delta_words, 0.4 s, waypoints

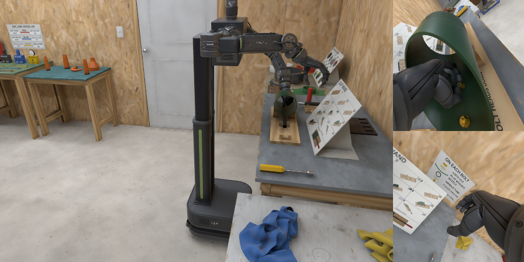R 480 343 1153, 20 98 -5, 95 -21 -23, 45, tips 12 11 105, 18 67 105, 3 68 105, -11 68 102, -23 70 92. L 523 653 1664, 0 100 0, -7 0 100, 0, tips 8 -29 90, 21 -48 92, 6 -37 59, -8 -34 53, -18 -34 47. Base. Camera 1595, -1 43 90, 100 3 0

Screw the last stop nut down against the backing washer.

R right 1 close 1t500500500m500500500r500500500 L right 1 down 1 open 7t503504500i498494499m500500500r500500500l500500500 B500500500
